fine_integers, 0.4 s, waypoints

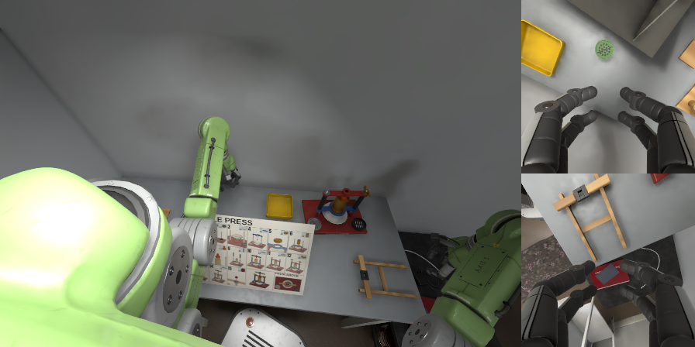R 511 -360 190, 0 0 -100, 100 -2 0, 31, tips 18 -24 147, 18 23 147, -18 23 147, -18 -23 146. L 450 373 227, 0 -1 -100, -78 63 0, 28, tips 18 22 147, 18 -22 147, -18 -22 147, -18 22 147. Base. Head 28 50. Camera 100 37 848, 56 30 -77, 47 -88 0
51062,-35971,19016,-22388,-22029,-8,3063,1845,-2355,14674,1842,2307,14660,-1842,2324,14651,-1842,-2334,14637,45031,37347,22741,13503,-28361,85,2820,1802,2234,14706,1842,-2186,14668,-1842,-2239,14694,-1842,2182,14666,0,0,0,4876,8755

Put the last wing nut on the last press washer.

51142,-36011,18957,-22381,-22025,-6,3080,1845,-2364,14672,1842,2391,14655,-1842,2349,14645,-1842,-2381,14632,39312,46697,21167,19336,-24744,16,2842,1815,2302,14665,1842,-2174,14664,-1842,-2221,14707,-1842,2239,14664,1,2,-3,4855,8746
